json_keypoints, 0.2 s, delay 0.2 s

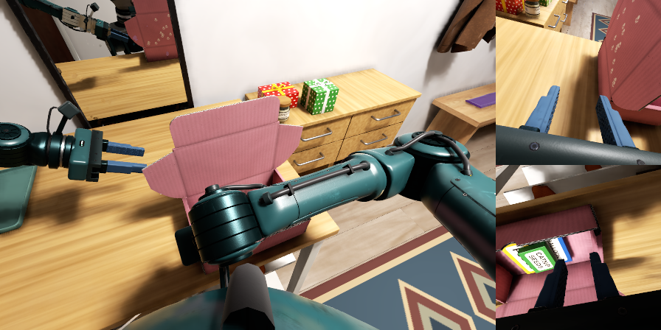R 316 60 916, 40 18 -90, -40 92 0, 30. L 486 243 954, 33 -81 -48, -93 -38 0, 48. Base. Head 0 45. Camera 111 0 1312, 71 0 -71, 0 -100 0
{"right": {"points": [268.0, 38.9, 1023.7, 326.0, 37.5, 915.7, 306.0, 83.2, 915.9]}, "left": {"points": [446.7, 340.1, 1012.0, 454.9, 229.9, 954.3, 517.6, 255.3, 954.2]}, "base": [0.0, 0.0, 0.000], "head": [-0.001, 0.785]}

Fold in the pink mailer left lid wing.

{"right": {"points": [267.0, 73.0, 971.7, 326.3, 73.6, 864.6, 306.8, 117.7, 865.0]}, "left": {"points": [445.8, 339.7, 1012.0, 454.3, 229.5, 954.4, 516.9, 255.0, 954.5]}, "head": [-0.002, 0.785]}
